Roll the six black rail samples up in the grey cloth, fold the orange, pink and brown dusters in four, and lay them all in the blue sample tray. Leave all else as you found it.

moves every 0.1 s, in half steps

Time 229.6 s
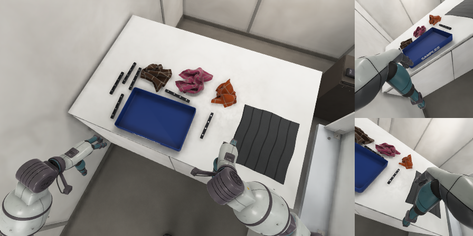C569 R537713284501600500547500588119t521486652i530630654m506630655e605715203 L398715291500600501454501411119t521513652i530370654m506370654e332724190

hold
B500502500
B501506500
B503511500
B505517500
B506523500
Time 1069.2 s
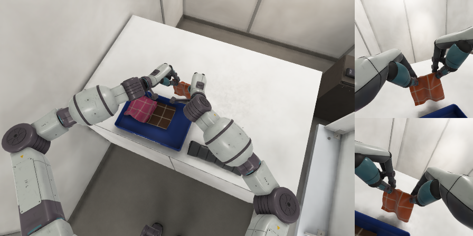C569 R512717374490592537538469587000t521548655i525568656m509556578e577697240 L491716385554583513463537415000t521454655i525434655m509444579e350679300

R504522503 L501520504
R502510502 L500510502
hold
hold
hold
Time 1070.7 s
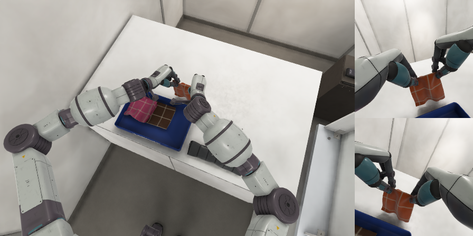C569 R512720375490592537538469587000t521548655i525568656m509556578e577698240 L490718385554583513463538415000t521454655i525434655m509444579e350680300

R502504498 L494504501
R502504498
L496500501
R502502498 L496500501
hold
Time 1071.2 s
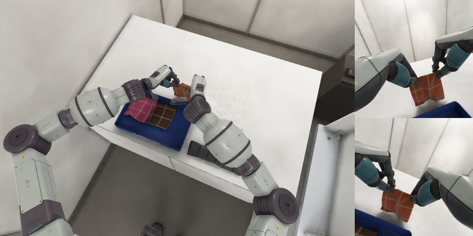C569 R512720374490592537538469587000t521548655i525568656m509556578e577698240 L490719385554583513463537415000t521454655i525434655m509444579e350681300

hold
hold
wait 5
R501504494 L495502495
R498508487 L494506489
R494514479 L489512482
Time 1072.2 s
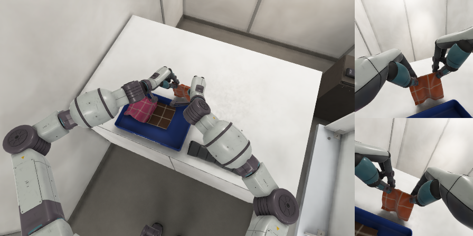C569 R512721373490592537538469587000t521548655i525568656m509556578e577699239 L489720383554583513463538415000t521454655i525434655m509444579e349681299

R491516472 L488516475
R489518470 L487518471
R489516472e510510488 L487514471
R491516472e510508488 L487514471
R491516472e508510487 L487514473
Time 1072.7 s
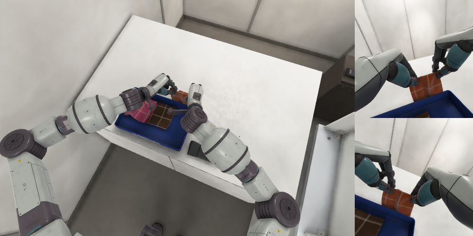C569 R509725366490592538538469587000t521548655i525568656m509556578e579703236 L486724376554583514463538415000t521454655i525434655m509444579e345683296

R491514472e506512487 L487512473
R491514472e506512489 L487512473
R491512472e506510489 L487512473
R491512472e506512489 L487512473
R491512474e506510489 L487510473
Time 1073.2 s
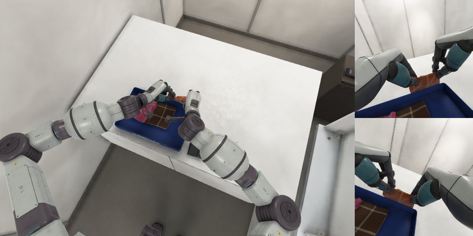C569 R506728360490592538538469587000t521548655i525568656m509556578e581706233 L484727370554583514463538415000t521454655i525434655m509444579e340684292

R491514474 L486512475
R491510474 L486510475
R491510474 L488510477
R492510476 L488508477
R492510476 L488510477
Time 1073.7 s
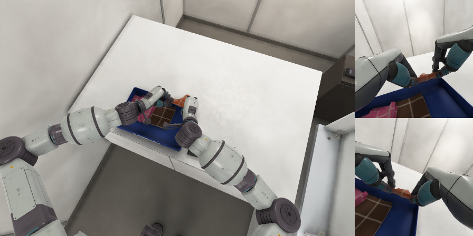C569 R503731353490592538538469587000t521548655i525568656m509556578e582709230 L481730363554583514463538415000t521454655i525434655m509444579e337684289

R492510476 L488508475
R491510474e505504493 L488508475
R492510476 L488508477e486490489
R492508476 L488506477
R494506479498500502500 L488506477
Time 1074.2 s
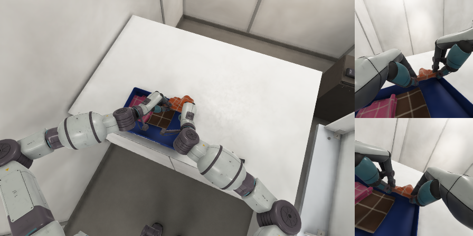C569 R500734347490592537538469587000t521548655i525568656m509556578e583711228 L478732357554583514463538415000t521454655i525434655m509444579e333683286

R494508479 L490506480
R494506479 L490504480498500502500
R494508479 L489504482
R493506480498500500500 L489504482
R493506480 L489504482
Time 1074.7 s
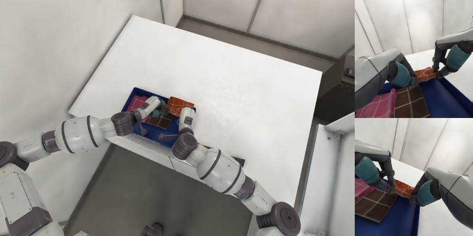C569 R498735342489593536538470588000t521548655i525568656m509556578e583713226 L476734352553584513463537415000t521454655i525434655m509444579e330682283

R495504483 L491502484
R496504487 L492502488498500500500
R499502494e504496501
hold
L498500500
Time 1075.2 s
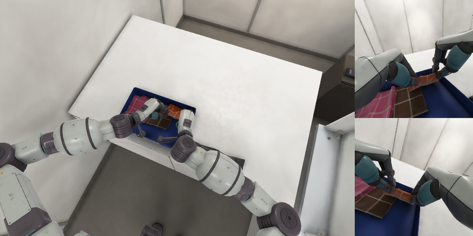C569 R497736340489593536538470588000t521548655i525568656m509556578e583713226 L475734350553584512463536414000t521454655i525434655m509444579e329682282

hold
hold
hold
hold
L498498502
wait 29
R501502496498500500500 L496502497
R499506494498500502500 L495506495498500502500
R498512491498500502500 L494510491
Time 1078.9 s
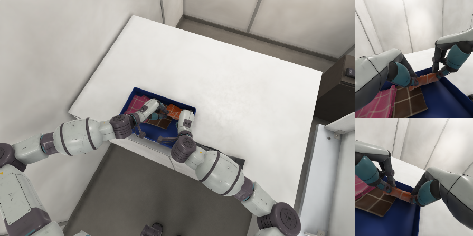C569 R497737339488593535538472588000t521548655i525568656m509556578e583714226 L475735349553584511463535414000t521454655i525434655m509444579e329682282

R496516489496500501500 L494512491498500502500
R496518487496500501500 L494516489496500501500
R496518487496500501500 L494516489495500503500
R496520487496500501500 L494516487495500503500
R496520487493500503500 L494516489495500503500
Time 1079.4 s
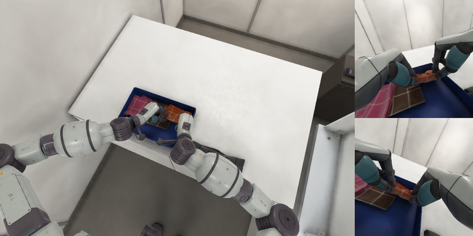C569 R496741336487594532538475589000t521548655i525568656m509556578e583716224 L474739346551585509462531413000t521454655i525434655m509444579e328682281

R496520487493500503500 L494516489493500503500
R498518489493500503500e503502496 L494516491493500503500
R498520491e502500498 L494516491493500503500
R498520491493500503500e500502498 L496516491493500503500
R498522491493500503500 L496516491493500503500
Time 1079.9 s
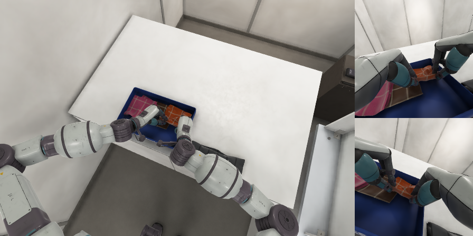C569 R495746333485595527539481590000t521548655i525568656m509556578e583717224 L473744343549587504462526411000t521454655i525434655m509444579e328682281

R498520491493500503500 L495516493493500503500
R498522491491500502500 L495518493493500503500
R499520494491500502500 L497516493493500503500
R499518496493500503500 L497514495493500503500
R499512496496500501500 L498510498
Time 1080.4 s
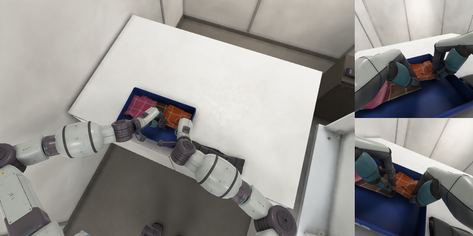C569 R494751331482596521539487591000t521548655i525568656m509556578e582719223 L472748341547588499461520410000t521454655i525434655m509444579e328683282

R500506498 L498504500498500502500
hold
L500498500
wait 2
R500500498 L498498500
R500500498498500502500 L498498498
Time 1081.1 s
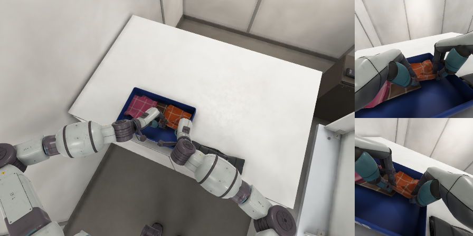C569 R494752331483596521539488591000t521548655i525568656m509556578e582720223 L472748341547588498461519410000t521454655i525434655m509444579e329683282

R498500498 L497498495
R499500496498500502500 L495498493498500500500
R497500495498500502500 L495500493
R499500496496500501500 L495500493
R498500498 L497500495500500502500
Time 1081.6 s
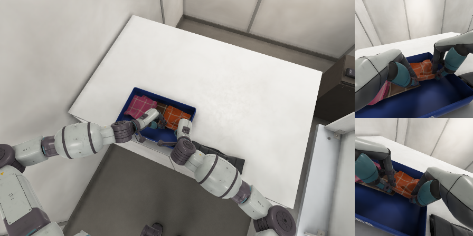C569 R493752330481596518539490591000t521548655i525568656m509556578e582720223 L471749339547588498461518410000t521454655i525434655m509444579e328682281

R498500498 L496500497
hold
hold
hold
Rt501517494i502484494m500500501 L498498500498502500500t502480494i503515495m500501501
Rt501505497i501495498m500499506 L498498498t501493496i500503498m500501506
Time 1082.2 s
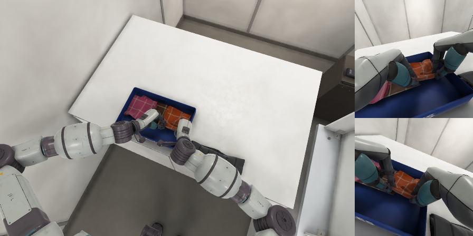C569 R493752329481597518539491591000t521548655i525568656m509556578e582720223 L471749339546589497461518410000t521454655i525434655m509444579e328682281

R500500498498500502500t500492499i499511500m500497510 Lt501507498i499490500m500500507
R498498498t500488499i498516500m500499509 L498498498498500502500t500511498i497481501m500502510
R498498498t500487499i498515499m500500508 L498498498t500512499i497477500m500501509e500492502
R498498498498500500500t500492500i499508499m500500503 Lt500508500i499490499m500500507e502494502
Rt500497500i500501499m500500503 L501500496498500500500i500500499m500500503
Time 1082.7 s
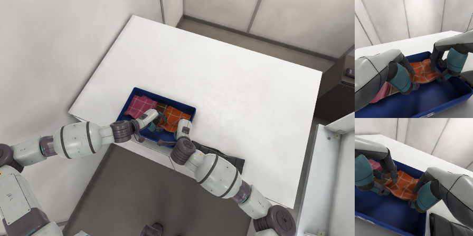C569 R493752329480597516539493592013t521535653i523583655m509554591e581720223 L470748338546589496460516410015t521465653i522414656m509446592e327681281

R498498498498500502500i500499500m499500502 L501500496m500500501
R498498498498500502500 L499500496498500502500
R498498498
Rm500500501
R498500500498500500500 L500500498
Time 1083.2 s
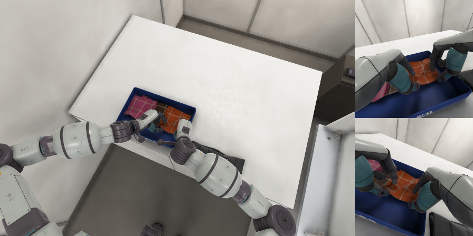C569 R492751328480597515540494592013t521534653i523582655m508554592e581720223 L470748338545589494460514409014t521466653i523418655m509446593e327681281

Lt500499500
hold
L498500500498500500500
hold
hold
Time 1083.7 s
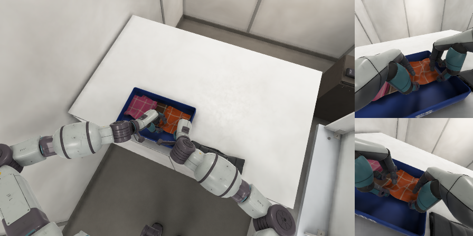C569 R492751328480597514540495592013t521534653i523582655m508554593e581719224 L470748337545589494460514409013t522465653i523418655m509446593e327681281

hold
R500494500 L500494502
R500488500e503490505 L500490502
R500482500e505486507 L500482502
R498478498 L500478500498500502500
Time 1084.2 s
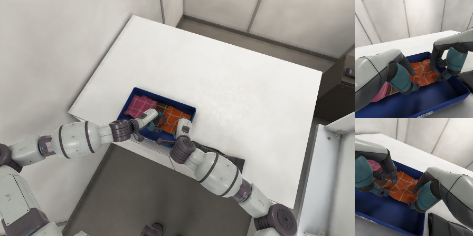C569 R492749328480597514540495592013t521534653i523582655m508554593e582718224 L470746338545589494460514409013t522465653i523418655m509446593e327680281

R498474498498500502500 L500476502
R498472500 L500476502
R500474500 L498478502498500502500
R498474500 L498478502
R500474500 L498478502
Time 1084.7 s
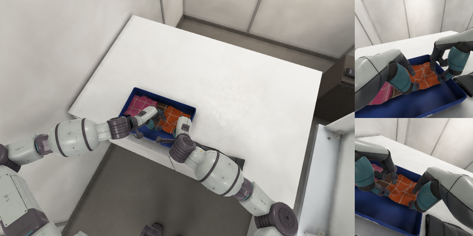C569 R492742328479597514540496592013t521534653i523582655m508554593e582715226 L469740338544589492460512409013t522465653i523418655m509446593e327678281

R500474500 L500478502498500500500
R500480500e503484507 L499480504
R500484500 L499486504
L500492502
R500498500498500502500
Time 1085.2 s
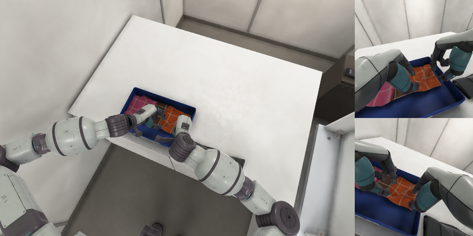C569 R492738328479597513540496592013t521534653i523582655m508554593e582713227 L469736338544589491460511409013t522465653i523418655m509446593e326676281

hold
R500500500500500500500
hold
hold
hold
Lt500505501i500493501m499500505
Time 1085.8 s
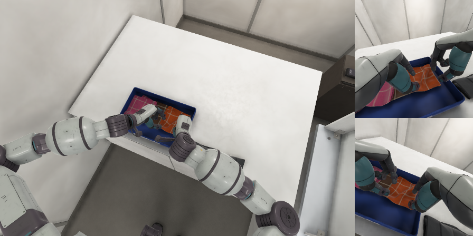C569 R492738328479597513540496592013t521534653i523582655m508554593e582713227 L469736338544589491460511409013t522465653i523418655m509446593e326676281

Lt499520502i500477502m499497523
Lt500536501i503463501m497472550
Lt500542498i503465498m496433555
Lt501531496i507474496m498435537
Lm500455512
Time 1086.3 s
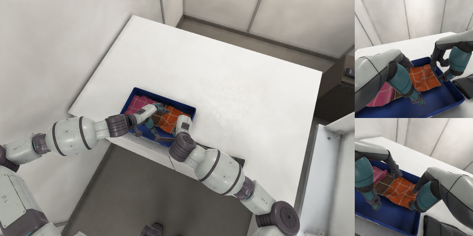C569 R492738328479597513540496592013t521534653i523582655m508554593e582713227 L469736338544589491460511409103t521508653i526379656m505392654e326676281

Lm501478500
hold
hold
hold
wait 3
R515494509t500496500i500503500 L505496497500500502500t500490502i500503501m500504500
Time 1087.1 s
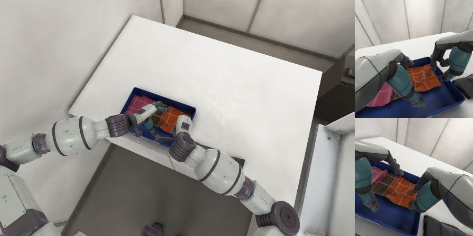C569 R492738328479597513540496592013t521534653i523582655m508554593e582713227 L469736338544589491460511409119t522513652i530372654m506370654e326676281

R533488520502500498500t500493500i499507500 L512492492499500504500t500487501i500507500m500507500
R557480533505500497500t500490500i499510500 L521488488501500506500t500485501i500510500m500510500
R570478541505500497500t500489500i498511500e528476489 L525486484501500508500t499488500i500510499m500511500
R577474545507502497500t500490500i499510500e530472489 L528482483500500510500t499495500i500509499m500511500e524502525
R579472547507502497500t500493500e528472489 L528482483500500510500t500496500i500505500m500505500e527500527
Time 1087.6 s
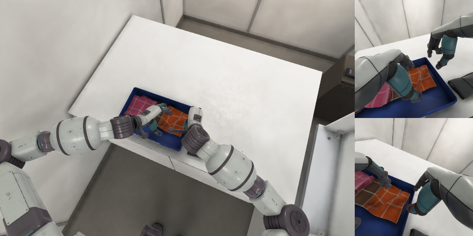C569 R508733337482597517540492591034t521520653i522596655m508554593e588708225 L474733335538592492460508409089t521496653i530387654m506385654e330678285

R577472547507500497500e523476488 L530484481502500511500i500504500m500505500
R576476549507500495500e520476490 L537488476500500510500t500496500i500503500m500501500
R576482549507500495500e518480491 L544490473500500510500t500499500i500502500m500504500
R576484549505502495500e515482495 L550494471502500511500
R578488551505502495500e513484494 L557496468502500513500t500501500
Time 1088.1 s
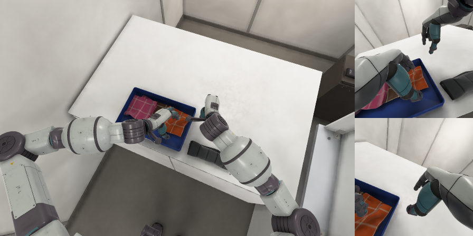C569 R527727350486597521540487591037t521518653i522598655m508554593e592702223 L484730328530595493460506409083t522493653i530390654m506389654e340680293

R578488553507500495500e511482498 L562496463502500513500
R578490553507500495500e508484499 L564498461501500514500
R576490553507502495500e504486503 L564500461501500514500
R574490552505502495500e501486504 L564498463504500513500
R576492553505500495500e501484506 L564500461504500513500
